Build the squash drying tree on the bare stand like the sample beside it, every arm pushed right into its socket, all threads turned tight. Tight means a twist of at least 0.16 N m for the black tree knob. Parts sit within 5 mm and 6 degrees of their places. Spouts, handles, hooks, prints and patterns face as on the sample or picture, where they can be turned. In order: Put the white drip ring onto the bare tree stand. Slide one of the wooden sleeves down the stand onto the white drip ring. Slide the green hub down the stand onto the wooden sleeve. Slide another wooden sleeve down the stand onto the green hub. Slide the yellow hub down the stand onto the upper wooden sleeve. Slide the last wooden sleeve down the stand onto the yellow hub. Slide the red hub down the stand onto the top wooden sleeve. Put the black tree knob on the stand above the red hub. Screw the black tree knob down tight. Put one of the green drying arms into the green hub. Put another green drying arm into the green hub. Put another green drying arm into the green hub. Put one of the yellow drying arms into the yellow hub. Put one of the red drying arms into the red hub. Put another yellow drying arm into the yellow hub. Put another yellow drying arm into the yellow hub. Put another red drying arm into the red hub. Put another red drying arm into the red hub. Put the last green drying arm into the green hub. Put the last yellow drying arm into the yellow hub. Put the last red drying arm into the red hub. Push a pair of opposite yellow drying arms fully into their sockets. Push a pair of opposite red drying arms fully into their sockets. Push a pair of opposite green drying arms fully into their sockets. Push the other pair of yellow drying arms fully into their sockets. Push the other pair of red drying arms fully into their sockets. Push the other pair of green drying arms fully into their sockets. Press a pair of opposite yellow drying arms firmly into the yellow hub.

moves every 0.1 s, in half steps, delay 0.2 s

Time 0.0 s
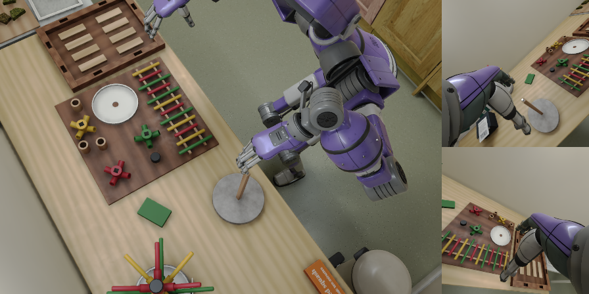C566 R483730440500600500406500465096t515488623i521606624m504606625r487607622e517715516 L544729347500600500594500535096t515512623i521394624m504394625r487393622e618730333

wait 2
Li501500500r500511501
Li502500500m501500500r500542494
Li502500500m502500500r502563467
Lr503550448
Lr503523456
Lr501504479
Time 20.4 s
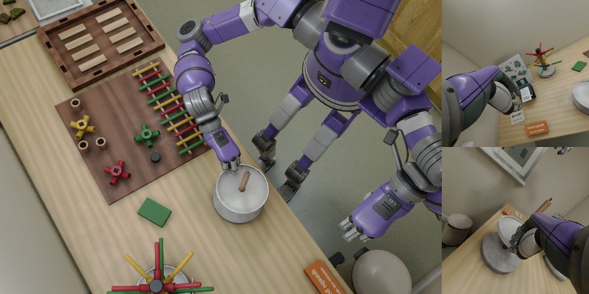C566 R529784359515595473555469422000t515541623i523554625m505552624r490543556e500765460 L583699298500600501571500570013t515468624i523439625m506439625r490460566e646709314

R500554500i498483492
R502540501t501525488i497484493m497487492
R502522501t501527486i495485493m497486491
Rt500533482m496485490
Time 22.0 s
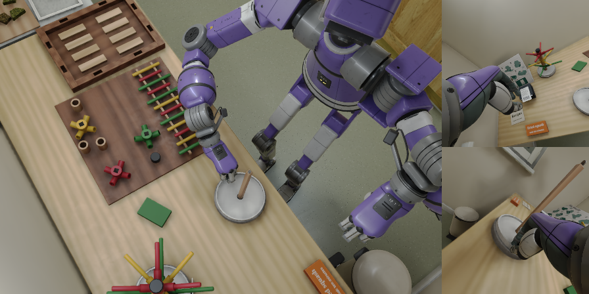C566 R528802359513597480555476420000t514541623i517552625m505553624r490543556e504769459 L584699299500600501571500570013t515468624i523439625m506439625r490460566e646709314

Rt500499500i500502500m500501500
Rt500499500i500502500m500502500
Rt500499499i500502500m499502499
Rt500496500i500506500m500505500r500499502
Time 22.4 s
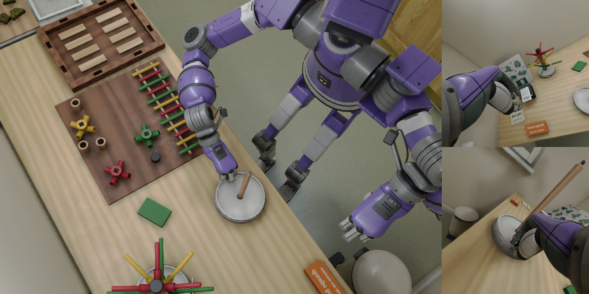C566 R528802359513597480555476420001t515538623i521555625m506554625r490543556e504769459 L583699298500600501571500570013t515468624i523439625m506439625r490460566e646709314

Rt500495500i501505500m500505500r500499505
R500498500t500496501i502504500m501504501r500497506
R500486500t500498501r500498506
R499474502r500499505
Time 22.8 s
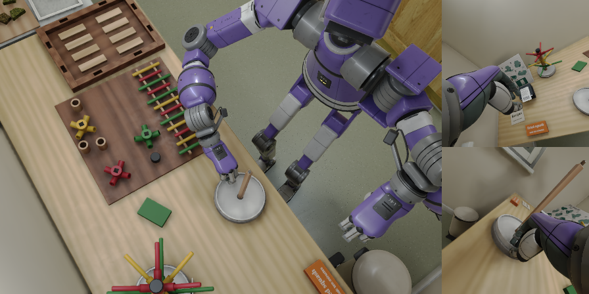C566 R528802359513597480555476420009t515535623i521560625m505559625r490542558e504769459 L583699298500600501571500570013t515468624i523439625m506439625r490460566e646709314

R499472502m500501500
R499476502r500500502
hold
R500496500r500500501
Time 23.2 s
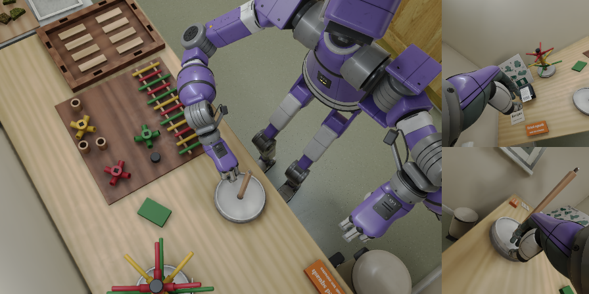C566 R528797359513597480555476420013t515533624i523561625m506561625r490540565e503768459 L583699299500600501571500570013t515468624i523439625m506439625r490460566e646709314

hold
hold
R486488509499506497500t500493500i501506500m500506500
R467478519498514495500t500488500i501512500m500512500
R438478535498526490500t500486500i500514500m500514500
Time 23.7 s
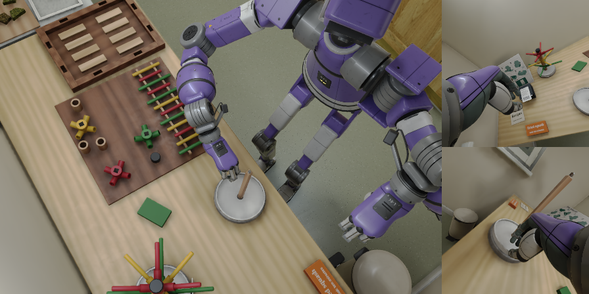C566 R528796359513597480555476420013t515533624i523561625m506561625r490540566e502767459 L583699298500600501571500570013t515468624i523439625m506439625r490460566e646709314

R418486547499538484500
R399490555499546481500e498470589
R393492557497548480500
R386492557497550480500
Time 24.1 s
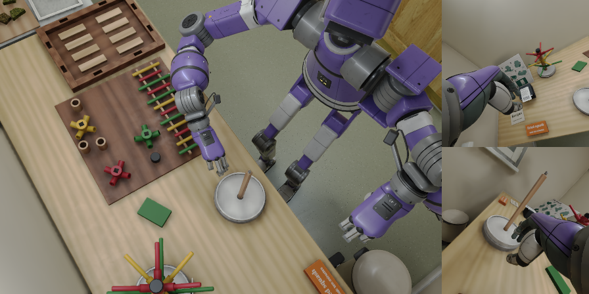C566 R517792366516596476538472412041t515519624i524575625m506575625r490540566e501764470 L584699298500600501571500570013t515468624i523439625m506439625r490460566e646709314

R391496556498548478500
R390494555498550478500
R391496553499550481500
R388496554499550481500
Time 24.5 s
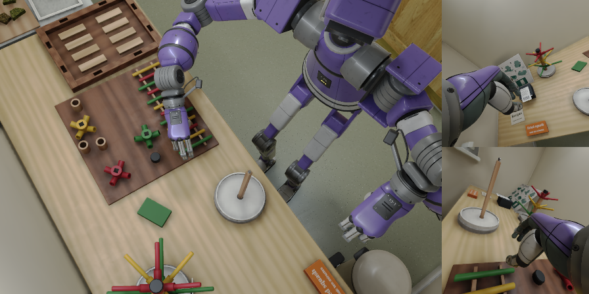C566 R494790378520592468500467406044t515518624i523576625m506576625r490540566e502758487 L584699299500600501571500570013t515468624i523439625m506439625r490460566e647709314

R390496550500550479500
R387496551501550480500e496470520
R387496551501550480500
R387496551500550482500
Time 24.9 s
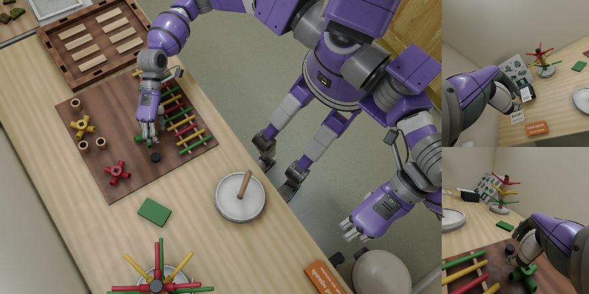C566 R470788388521589459461469413044t515518624i523576625m506576625r490540566e503752495 L584699299500600501571500570013t515468624i523439625m506439625r490460566e647709314

R387498551500550482500
R390500550500548482500
R391500548500548482500
R391502548502548483500
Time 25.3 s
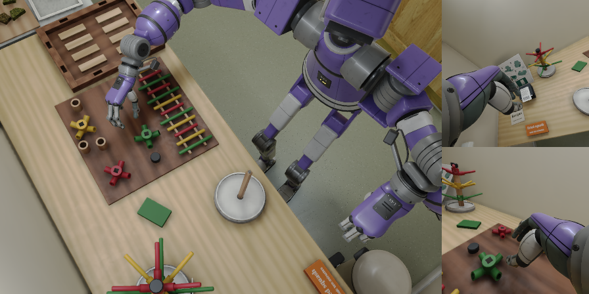C566 R446788399517586452429477433044t515518624i523576625m506576625r490540566e502748496 L584699299500600501571500570013t515468624i523439625m506439625r490460566e646709314

R395504549502546483500
R403508546501544485500
R414510538502538488500
R430512531504532488500
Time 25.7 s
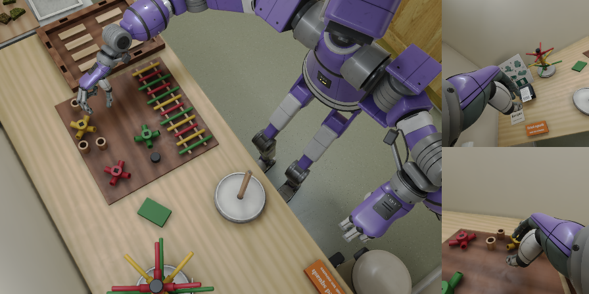C566 R423788410512584447408489462044t515518624i523576625m506576625r490540566e499748490 L584699299500600500571500570013t515468624i523439625m506439625r490460566e646709314

R441516525503528490500
R458520519501522494500
R471522512502516496500
R486514504501508498500
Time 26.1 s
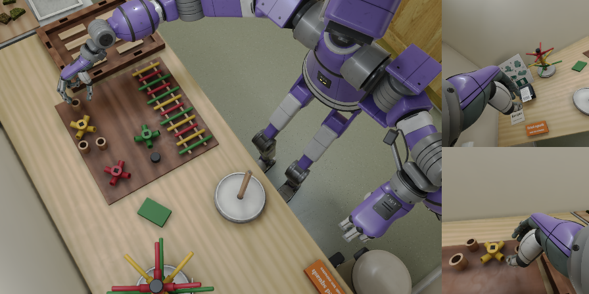C566 R407790417507584446401498485044t515518624i523576625m506576625r490540566e495749481 L583699298500600500571500570013t515468624i523439625m506439625r490460566e646709314

hold
hold
R500500500
hold
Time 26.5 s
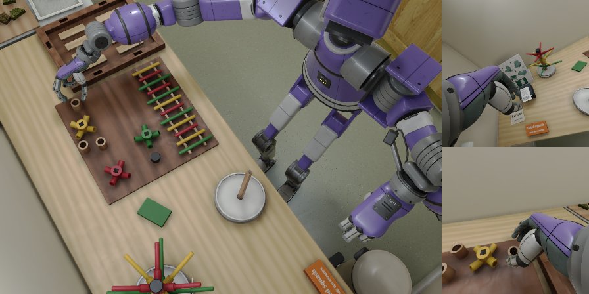C566 R403793419504584446400500492044t515518624i523576625m506576625r490540566e494749477 L583699298500600501571500570013t515468624i523439625m506439625r490460566e646709314

R500504500
R498520499
R498538499
R498544499
R498540499
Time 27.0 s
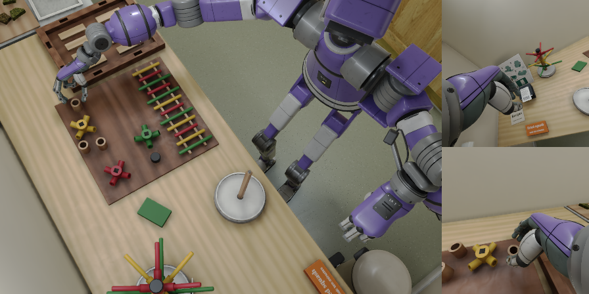C566 R403796419504584446400500492044t515518624i523576625m506576625r490540566e494750476 L584699299500600501571500570013t515468624i523439625m506439625r490460566e646709314

R500524500
hold
hold
hold
